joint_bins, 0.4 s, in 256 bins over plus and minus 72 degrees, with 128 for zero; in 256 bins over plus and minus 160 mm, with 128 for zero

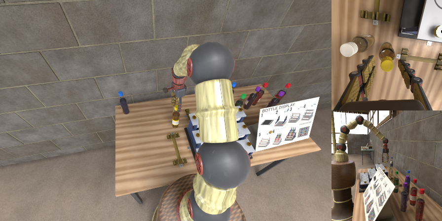R joints 24 16 30 87 0 47 74, 568 -234 971, 0 0 -100, -99 13 0, 54. Torso joints 227. Base. Camera 45 150 1714, 55 -32 -77, -50 -87 0

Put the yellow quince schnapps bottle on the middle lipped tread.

128 129 129 128 128 127 128 104 128 128 128 128
